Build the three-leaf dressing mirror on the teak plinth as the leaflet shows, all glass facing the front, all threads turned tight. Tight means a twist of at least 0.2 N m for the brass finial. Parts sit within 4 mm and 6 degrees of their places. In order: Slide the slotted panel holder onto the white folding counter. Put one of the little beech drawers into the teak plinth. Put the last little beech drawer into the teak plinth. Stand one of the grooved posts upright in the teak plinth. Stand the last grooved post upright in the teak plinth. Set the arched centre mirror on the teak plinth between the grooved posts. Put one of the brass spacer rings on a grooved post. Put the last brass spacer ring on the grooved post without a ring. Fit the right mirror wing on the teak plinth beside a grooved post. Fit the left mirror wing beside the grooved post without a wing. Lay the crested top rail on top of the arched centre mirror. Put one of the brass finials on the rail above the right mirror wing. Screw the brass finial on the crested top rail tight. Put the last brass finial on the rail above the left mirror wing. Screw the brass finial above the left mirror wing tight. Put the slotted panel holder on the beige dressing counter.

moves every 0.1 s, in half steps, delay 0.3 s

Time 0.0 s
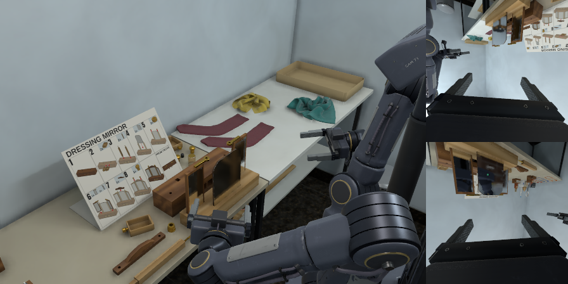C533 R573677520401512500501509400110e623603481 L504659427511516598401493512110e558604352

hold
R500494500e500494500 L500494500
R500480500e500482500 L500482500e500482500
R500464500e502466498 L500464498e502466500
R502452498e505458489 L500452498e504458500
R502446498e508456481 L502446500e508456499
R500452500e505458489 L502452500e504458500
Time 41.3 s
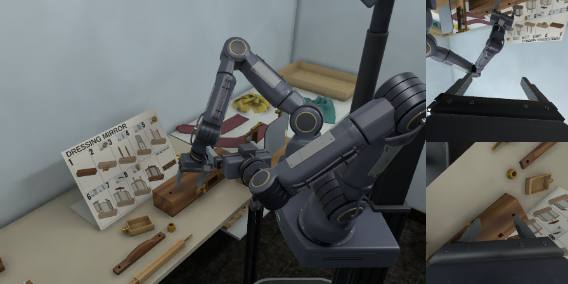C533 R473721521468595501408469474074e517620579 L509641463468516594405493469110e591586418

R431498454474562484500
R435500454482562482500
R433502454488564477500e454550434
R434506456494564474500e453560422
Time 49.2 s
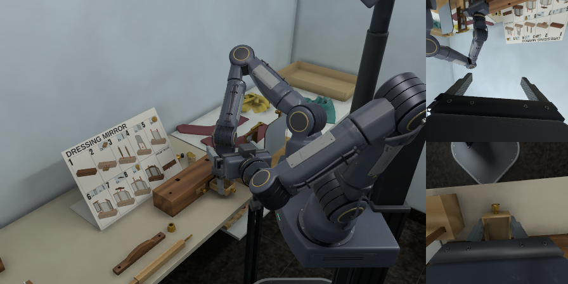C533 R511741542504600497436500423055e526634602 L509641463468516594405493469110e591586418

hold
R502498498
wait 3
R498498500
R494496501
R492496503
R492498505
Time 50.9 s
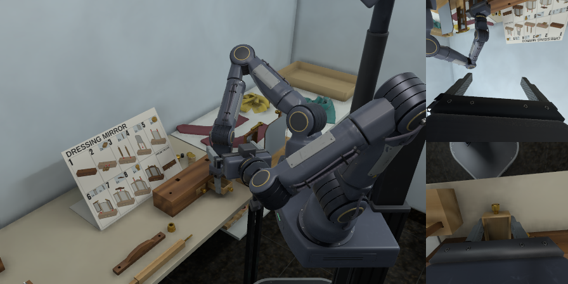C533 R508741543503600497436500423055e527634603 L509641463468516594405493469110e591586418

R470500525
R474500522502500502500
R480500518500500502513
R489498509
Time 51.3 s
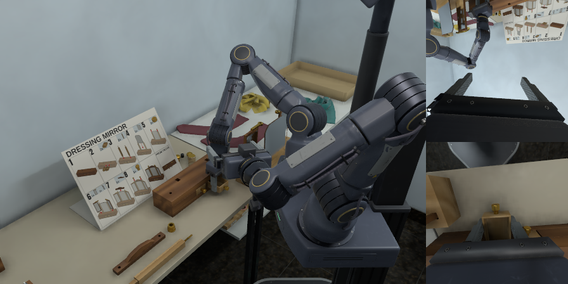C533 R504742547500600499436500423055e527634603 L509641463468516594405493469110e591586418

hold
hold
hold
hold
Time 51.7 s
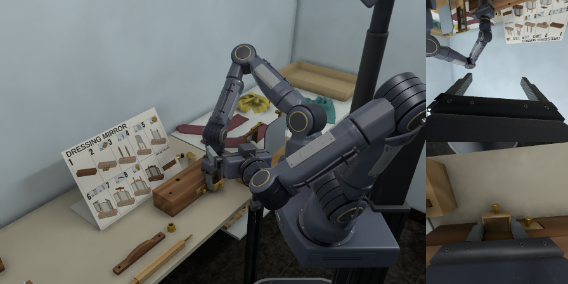C533 R500742550500600499436499423062e528634604 L509641463468516594405493469110e591586418

R504500500502500502500
R517500488509500509500
R530498475516500517500e473494472
R533496471516500519500
R532496475514500517500
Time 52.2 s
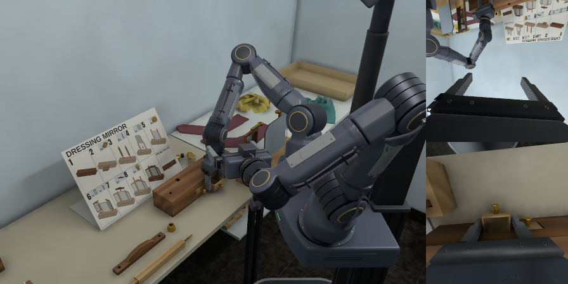C533 R500742550499600500436500423068e528633604 L509641463468516594405493469110e591586418

R519496486509500511500
hold
R502500500
R502500500500500500460
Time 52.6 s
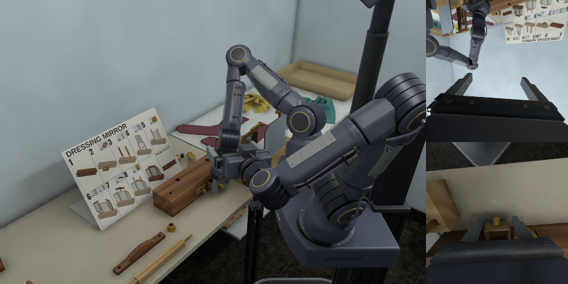C533 R506741545487599511437500423068e522633597 L509641463468516594405493469110e591586418

R502500500500500500460
R502500500500500500460
R502498500500500500467
R502498500
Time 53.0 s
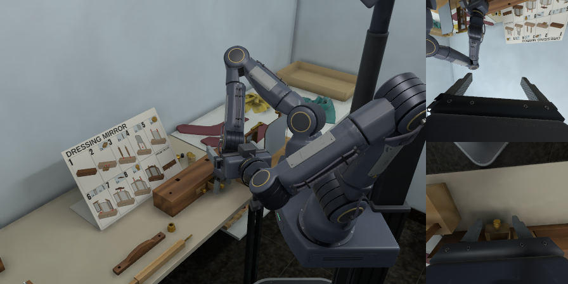C533 R507741544485598512436500423066e521633596 L509641463468516594405493469110e591586418

hold
R500500502
R489500511
R476498522
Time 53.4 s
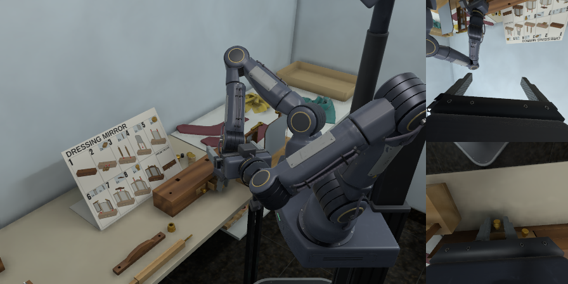C533 R507741544485598512436500423028e521633596 L509641463468516594405493469110e591586418

R470498527
R472498525
R480498518
R487498511
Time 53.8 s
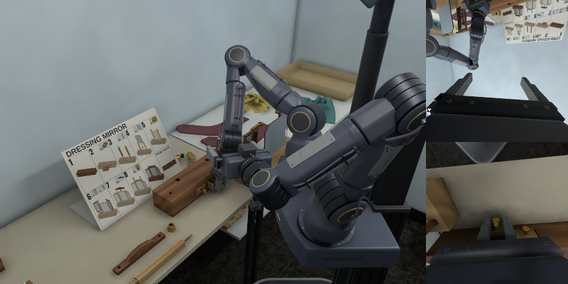C533 R504741546485598512436500423025e522632597 L509641463468516594405493469110e591586418

R494500505
R498500502
hold
R500498502500500500500
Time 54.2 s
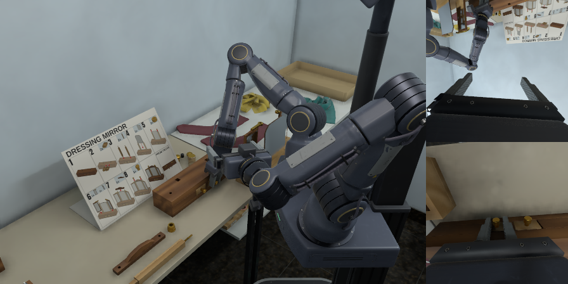C533 R499741550485598512436500423025e524631599 L509641463468516594405493469110e591586418

hold
hold
R507476493
R519448484500500502540
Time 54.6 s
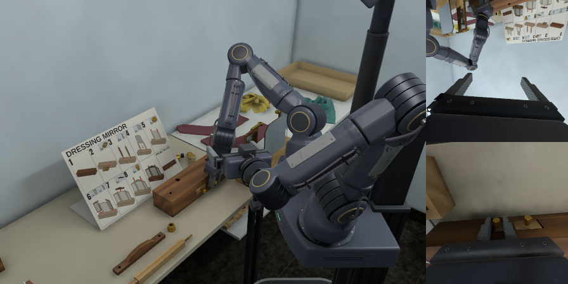C533 R499741551486598512436500423025e524631599 L509641463468516594405493469110e591586418

R536422473496508504540e539438492
R547406468491516507540e560424492
R555402467487522509540e579412487
R557400469485526509540e602404478
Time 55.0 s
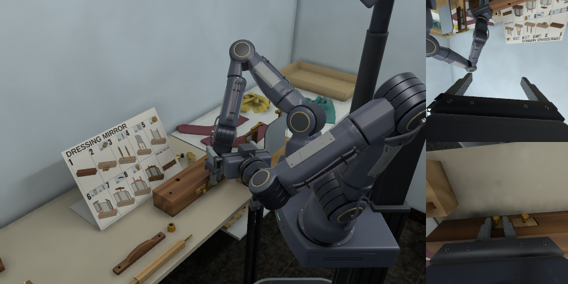C533 R501736549485598512436500423025e527626597 L509641463468516594405493469110e591586418

R550406479485526509533e626406472
R539412490485526509500e647408456
R522428504485522507500e645418436
R507448513488518503500e623432414
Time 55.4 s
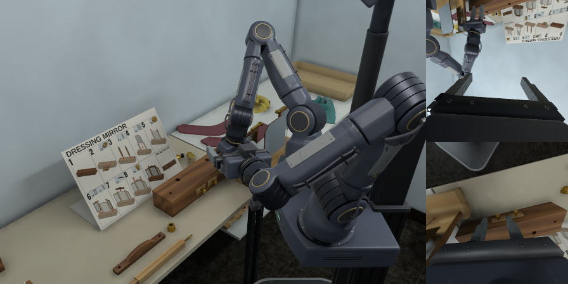C533 R511715542480598506426489434049e544607595 L509641463468516594405493469110e591586418

R496460522490516503500e602440382
R479466534488518505500e572458389
R461470552485522507500
R446478567479528508500
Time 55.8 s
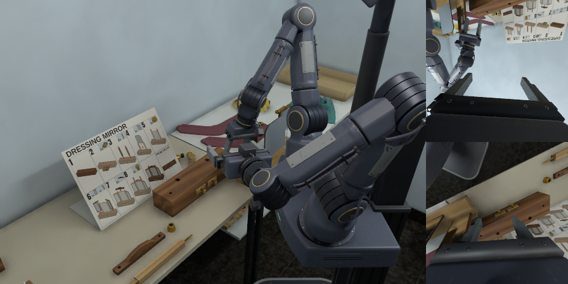C533 R517700543475597501417479449068e573590581 L509641463468516594405493469110e590586418

R435490580475532508500
R429500583473534509500
R429506583473536509500
R429506581472536507500
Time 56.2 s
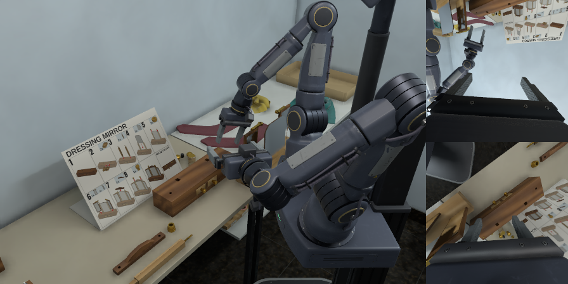C533 R509693553470595494411470466068e583584567 L509641463468516594405493469110e591586418

R429506579470536505500
R427506581468536505500
R427506579470534503500
R427508579470532503500
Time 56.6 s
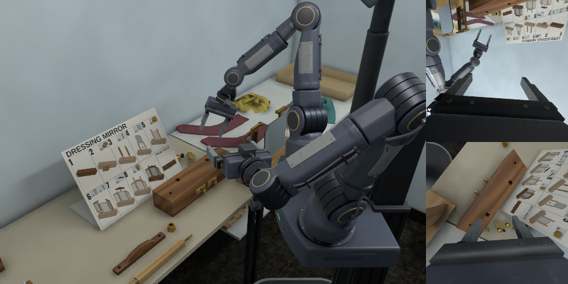C533 R491694573461590482408461502068e573592586 L509641463468516594405493469110e591586418

R425510577468532501500e469568573
R425516575468532501500
R420522570468530499500
R415534560468528499500
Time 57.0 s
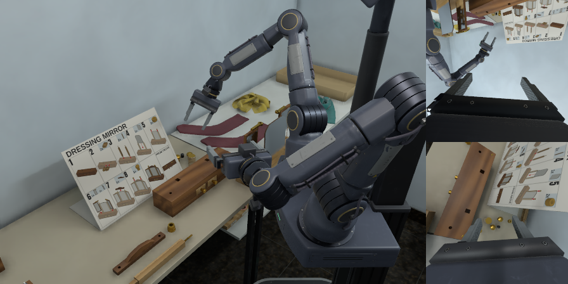C533 R477696588455585473412463530068e567601598 L509641463468516594405493469110e591586418

R414544550470526499500
R413558538470526499500
R414568524472524497500
R417578510474522496500
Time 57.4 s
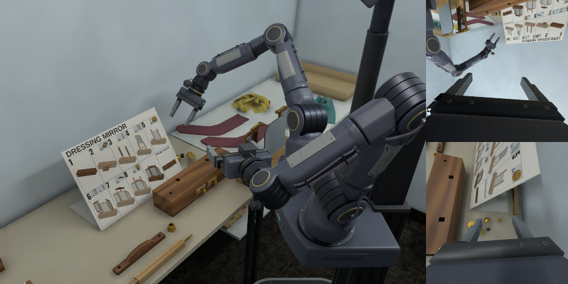C533 R459701603449578464422475557068e557619611 L509641464468516593405493469110e591586418

R421582497476518498500
R428582485482514498500
R435576474490510499500
R451556472496504500500
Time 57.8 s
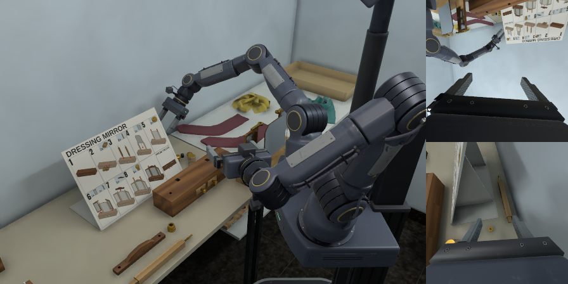C533 R441716610444571457433492573068e542641616 L509641464468516593405493469110e591586418

R468536477
R483516486
R495504492
hold
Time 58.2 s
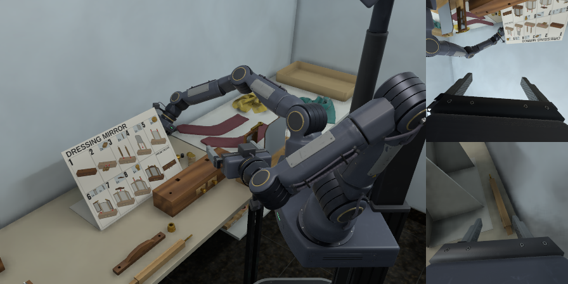C533 R427733605442567453438501578068e529660612 L509641464468516593405493469110e591586418

hold
hold
hold
hold
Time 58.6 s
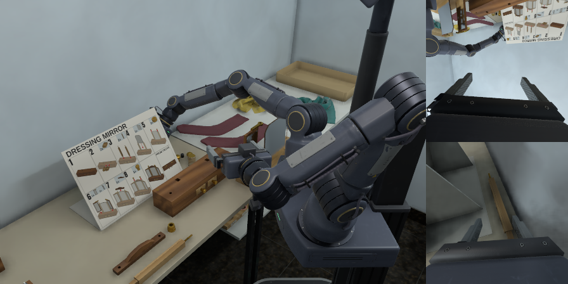C533 R425736604442567454438500578068e526662610 L509641464468516594405493469110e591586418

R502496498
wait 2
R491508493
R480520484
R472530477500502500500
R470532475
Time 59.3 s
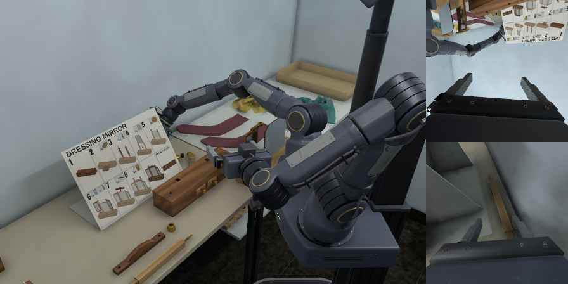C533 R424735603442567454438500578068e527662611 L509641464468516594405493469110e591586418

R474528478
R483518486
R493508491
hold
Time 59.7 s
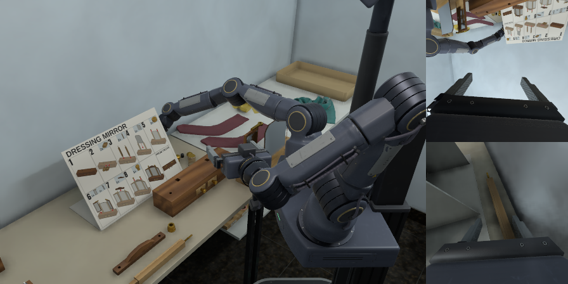C533 R418742599442567454438500579068e521668606 L509641464468516594405493469110e591586418

hold
hold
R502496500500500500460
R502496500500500500460
R502498500500500500460
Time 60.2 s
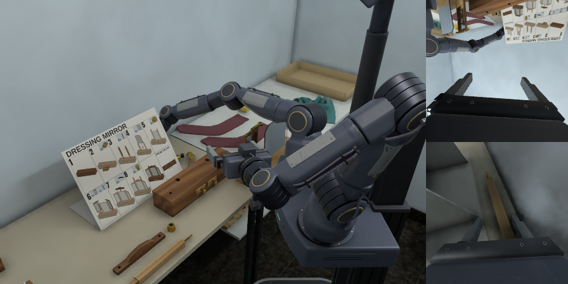C533 R416744597441567454439500579068e519672603 L509641464468516594405493469110e591586418

R502498498500500500460
R502498498500500500460
R502498498500500500465
hold
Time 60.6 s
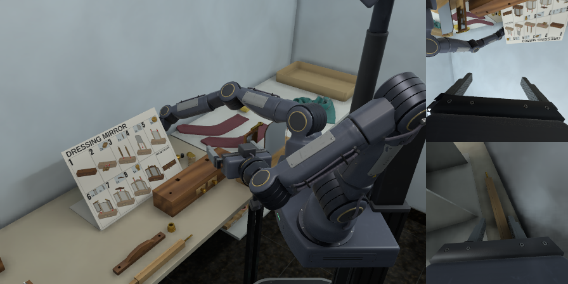C533 R416744598441567454439500579043e519672603 L509641464468516594405493469110e591586418

hold
hold
hold
R511472505 L492512503497502514460
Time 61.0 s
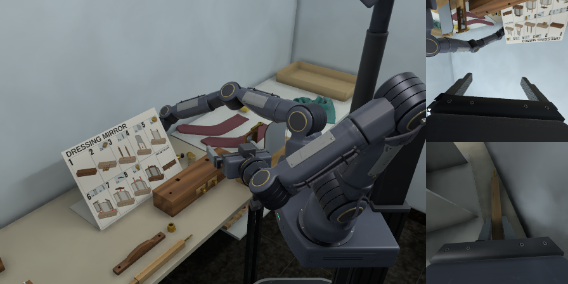C533 R416744597441567454439500579021e519672603 L509641464468516594405493469110e591586418

R519444514 L478524506495504531460
R530410525 L469534509491508551460
R541388528 L463540511486510568500
R545376532 L463540513485508576460
R545376532 L465538513483506580460
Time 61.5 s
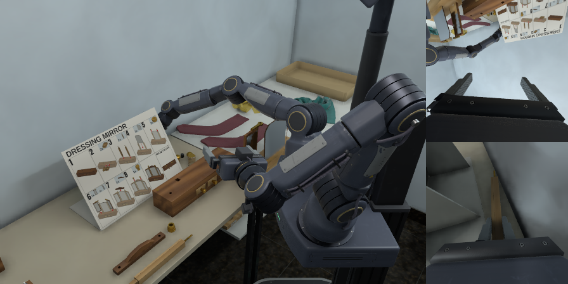C533 R419737600441567455439500579021e521666606 L506645465468514594407477472110e586586416

R545374532 L467536511483504582470
R543376530 L467536509483504582500
R543374532 L467536509484504584500
R545376532 L467536509484502584500
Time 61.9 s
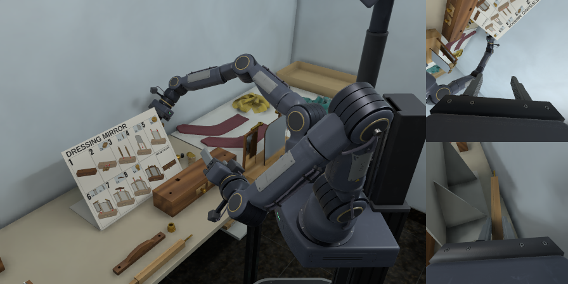C533 R429707608441567455439500579021e534642612 L496654468468505595439422484049e564590411

R545374532 L467536511484498584500
R545376530 L467536513484496584500
R541396512494498501500 L465534517483496580500
R541418490488496499500 L462534524483494578500
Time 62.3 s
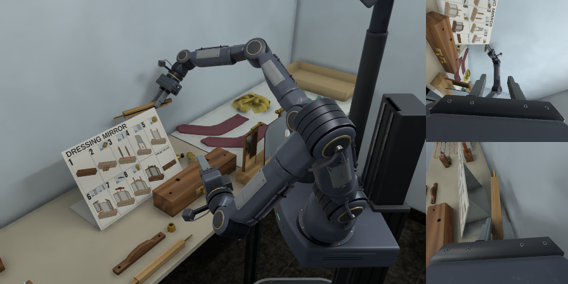C533 R437684614441567455439500579021e541630611 L489661470469498595488401494048e551595408

R539456448480492496500 L465522539486494568500
R542484408473488492500 L471508553489494555500
R544500387469486491500 L481498552495496531500
R547502377465484489500 L488494541
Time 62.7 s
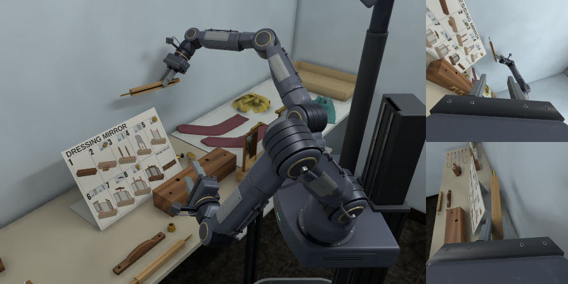C533 R447664612444564447437508577021e550619609 L480669477469490595550414507048e533607406

R545502379465484487500 L496496520
R545502379462482485500e507508509
R545502383460480484500
R547504383460478482500
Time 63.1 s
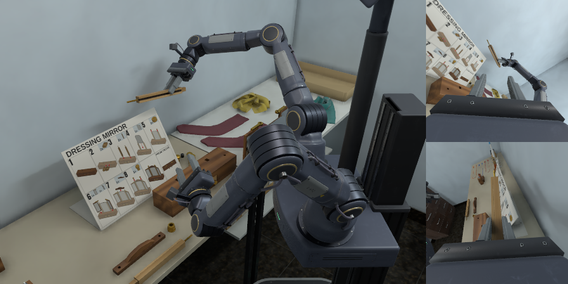C533 R456664587455552427431531565021e556615608 L477669486469488594561421510048e529609409

R546504387462478481500 L502498498
R546508387464476481500
R546514387466476483500
R548520387466476481500
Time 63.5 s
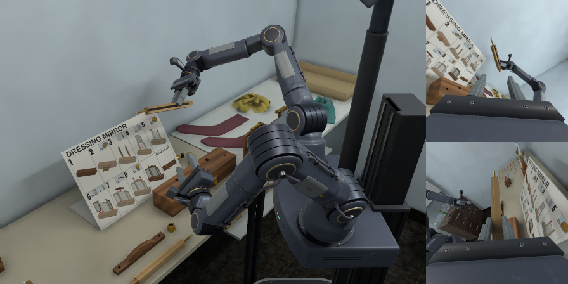C533 R465665565472536411428553545021e556618610 L477669486469488594561421510048e529609409

R548526389468476481500
R547530395472478482500
R543534402477480486500
R540536412481482490500
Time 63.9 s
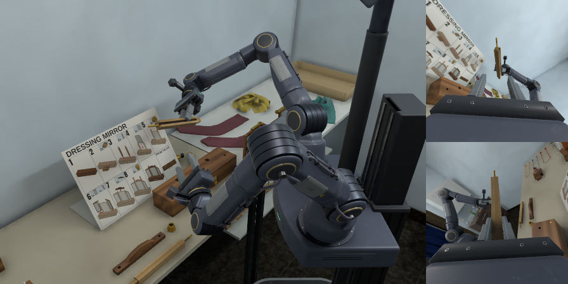C533 R474669541492514401432571516021e550625613 L477669486469488594561421510048e529609409

R528530437489488493500
R520520458493494495500
R512508479
R505502493
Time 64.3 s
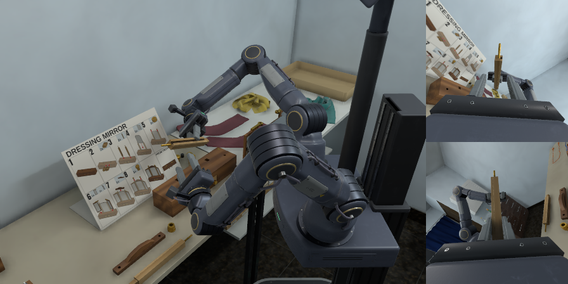C533 R483676521507498400439579494021e539638614 L477669486469488594561421510048e529609409

hold
hold
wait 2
L504498500
hold
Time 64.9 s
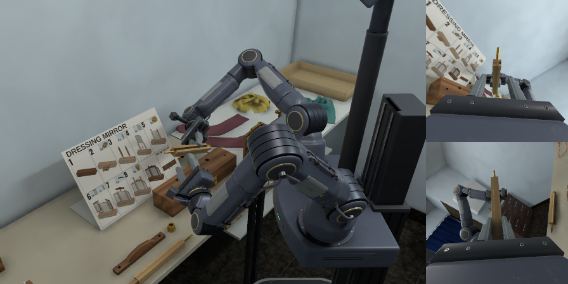C533 R484679517508496400440580492021e536641613 L477669486469488594561421510048e529609409

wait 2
L495496514
L487494531500502498500
L484494546
L485494550
L488494543
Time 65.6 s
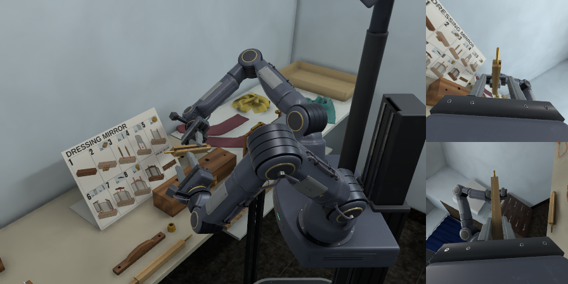C533 R484678517508496400440580492021e536641613 L476668488469488594561421510048e529609409

L493494531
L497496514
L500498502
hold
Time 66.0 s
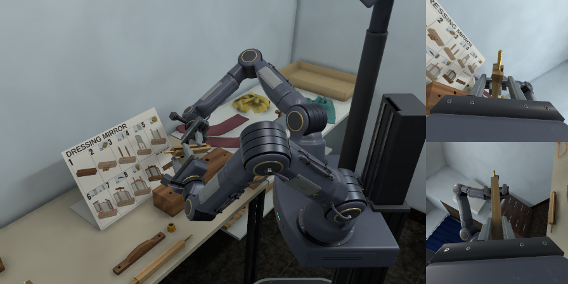C533 R484679518508496400440580492021e536641613 L472667498470488595560421509048e525610413

L504498498500500500460
L504498498500500500460
L502498498500500500460
hold
L502500500
L502500500502500500463
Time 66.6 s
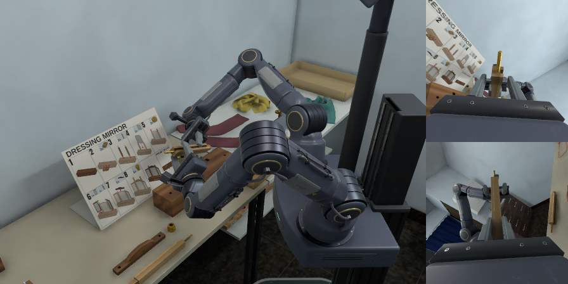C533 R484679518508496400440580492021e536641613 L472667499470488595560421509048e524610414

hold
L502498498500500500500
hold
hold
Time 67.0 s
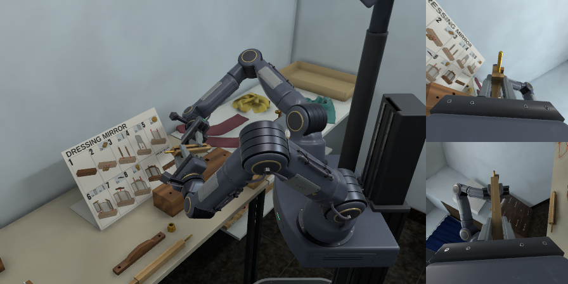C533 R484679518509496400440580491021e536642613 L472667499470488595560421509022e524610414

hold
hold
hold
R502500500500500500527
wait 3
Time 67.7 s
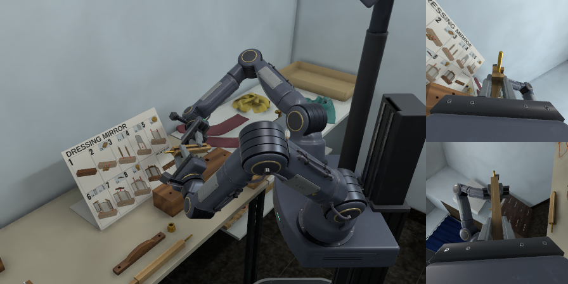C533 R484678518508496400440580491021e536642613 L472667499470488595560421509022e524610414

hold
hold
hold
hold
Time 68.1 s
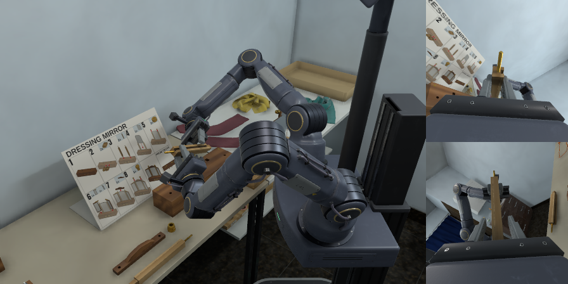C533 R484679518508496400440580491048e536642613 L472667499470488595560420509022e524610414

R500498526 L505476514
R499500554502500502500 L507450530496498502500
R499498580514498503500 L499432550484490505500
R500494590530500503500 L488426567470480507500
R510476569550506501500 L479432576463478507500
R520456544564512498500 L469444579457478510500
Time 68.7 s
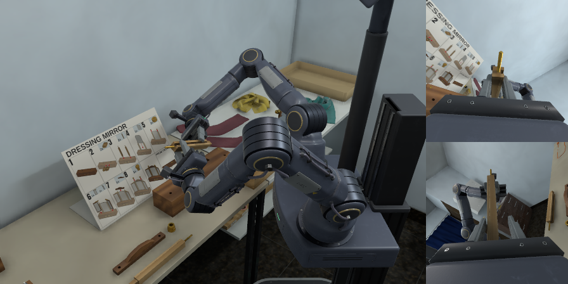C533 R484679523508496400440579492049e538641614 L472662502470489595560421510022e527607415

R527450528570520496500 L467468577451480515500
R529450527570526496500 L467498577443480517500
R529456533566530494500 L480534570442484519500
R530464541564534494500 L489560559442488523500
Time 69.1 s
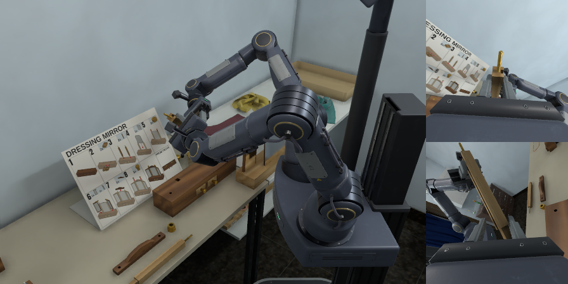C533 R486674539504529404440577521050e550619608 L468648518457511589562431538023e540594424

R529476550560536494500 L501572550448492523500
R531478557558538497500 L506580548450494523500
R534480563558540499500 L507582533456496520500
R536478569560544500500 L510586517461498518500
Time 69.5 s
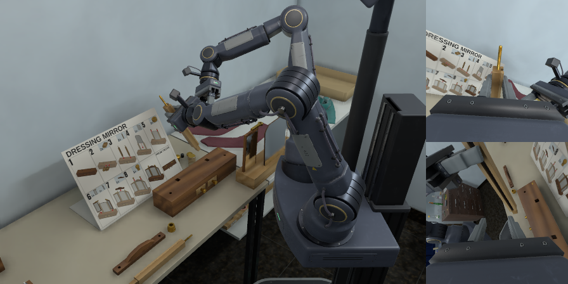C533 R491666547488572431454557568048e570592585 L463654534445537574563461567021e542591442

R539476571559542505500e562482386 L508576501473498513500e545534620
R538474569551538505500e550492387 L504556496484498505500e530532586
R533476555539528504500 L502532496
R526482542527518506500 L502514498
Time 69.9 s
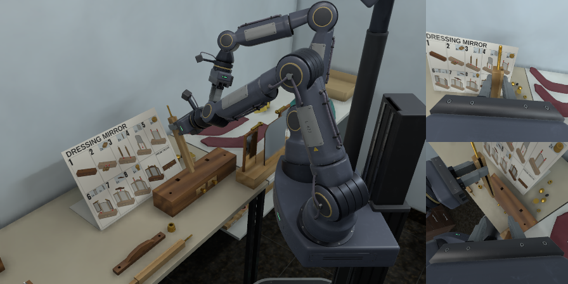C533 R498661561474593474480521596048e587583562 L464672542437551558565494576021e552592475

R519488526516510505500
R509494509506504501500
hold
hold
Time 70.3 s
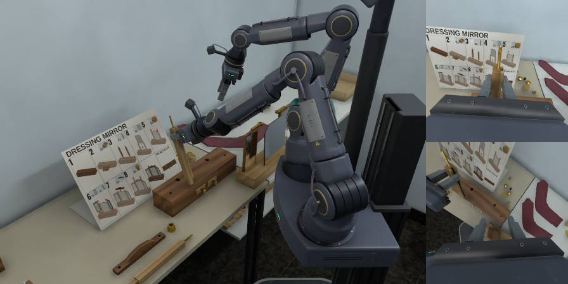C533 R505657573468594510502490600048e595583543 L464681541435553554564500577021e556597487

hold
L502498498
hold
hold
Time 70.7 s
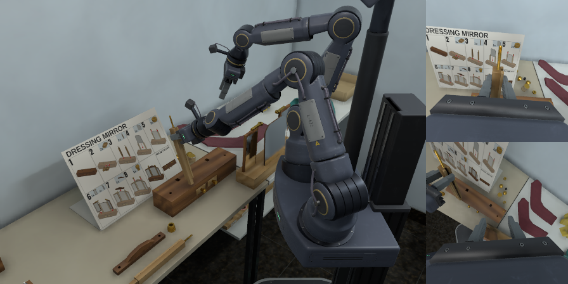C533 R506656575468594513504488599048e596583541 L464681541435553554564500577021e556597486

hold
R504500496
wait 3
L485496513502502504500
L465494531507502507500
L448492543509500509500
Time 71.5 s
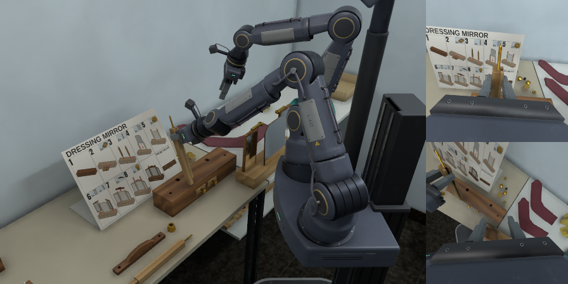C533 R506656575468594513504488599048e596583541 L464681541435553554564500577021e556597486

L444490545509498511500
L452490541507500509500
L461494534507500507500e474530519
L474504521
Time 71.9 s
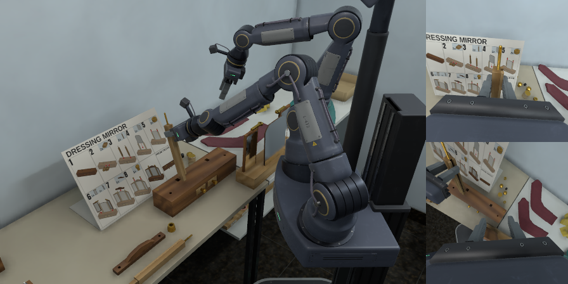C533 R506656575468594513504488599048e596583541 L457680548433549556565500576021e552602491

L483514512
L494524505
L504528498
L511522491
